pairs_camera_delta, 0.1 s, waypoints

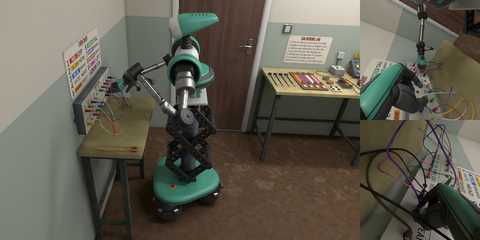R -494 -205 1910, -94 28 19, -2 51 -86, 1, tips 17 37 124, 15 61 125, 7 44 69, -10 41 60, -21 40 55. L -282 -171 1478, -48 64 61, -9 65 -75, 10, tips 15 -29 124, 15 -65 125, 6 -43 74, -10 -40 66, -21 -39 60. Base. Camera 1768, 4 -85 -52

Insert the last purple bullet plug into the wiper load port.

R: position x=+18 y=-6 z=-2 rotation rx=+0.0 ry=+0.3 rz=+0.0 grip=+12 thumb thumb_x=-2 thumb_y=-10 thumb_z=+1 index index_x=+0 index_y=+4 index_z=+0 middle middle_x=+0 middle_y=+0 middle_z=+3 ring ring_x=+0 ring_y=-1 ring_z=+5 little little_x=+0 little_y=+0 little_z=+3 | L: position x=-6 y=+51 z=+6 rotation rx=-2.5 ry=-1.9 rz=+1.2 grip=+1 thumb thumb_x=+0 thumb_y=+0 thumb_z=+0 index index_x=+0 index_y=+0 index_z=+0 middle middle_x=+1 middle_y=+0 middle_z=+0 ring ring_x=+0 ring_y=+0 ring_z=+0 little little_x=+0 little_y=+1 little_z=-1 | base forward=+0 left=+0 turn_left=+0.0
